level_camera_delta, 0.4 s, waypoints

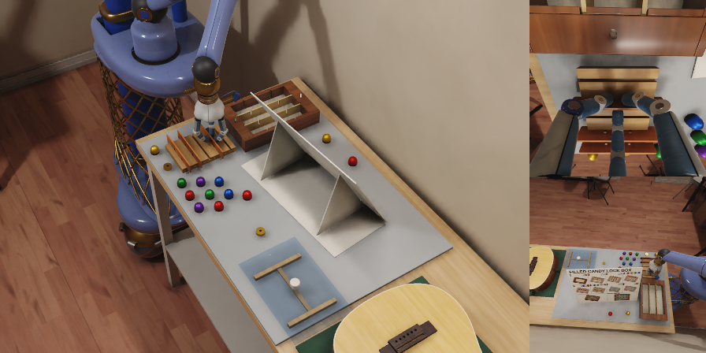R -162 1392 1453, 0 100 0, 2 0 -100, 17, tips 0 -17 147, 14 8 146, -14 8 147. Base. Camera 1441, 0 73 68, 100 0 0

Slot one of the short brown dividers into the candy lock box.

R500500500500500500487t500508500i495497500m507496500 B500500500
